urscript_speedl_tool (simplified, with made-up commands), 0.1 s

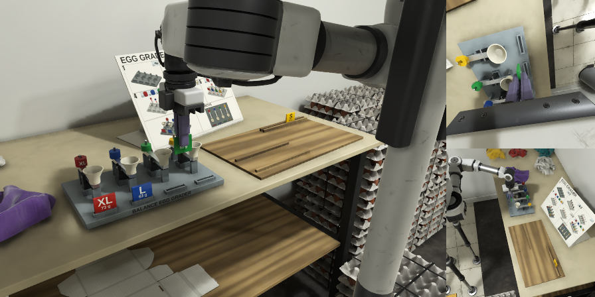R -88 291 734, -1 100 0, 58 1 -81, 4. Base. Camera 423, 0 39 92, 100 -1 0

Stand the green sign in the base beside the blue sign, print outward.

speedl(in_tool([-0.067, 0.028, 0.103, 0.00, 0.00, 0.00]), a=5)
rq_move(255)
set_base([0.000, 0.000, 0.00])
